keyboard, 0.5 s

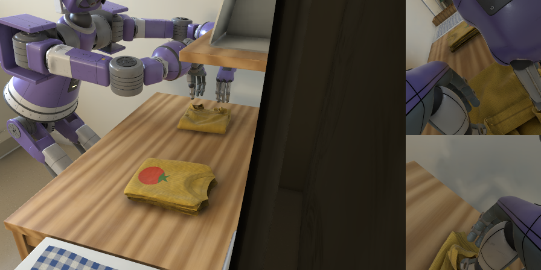R -20 506 1233, -1 100 -5, 21 5 98, 26, tips 15 26 124, 21 67 125, 4 68 125, -13 67 121. L 88 505 1208, -2 100 -5, 21 5 98, 27, tips 15 -26 124, 21 -67 125, 4 -68 125, -12 -68 122. Base. Camera 592, 2 49 87, 100 -3 0

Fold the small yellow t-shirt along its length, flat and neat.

R> f1 s8 i2 L> a3 f2 s7 i1
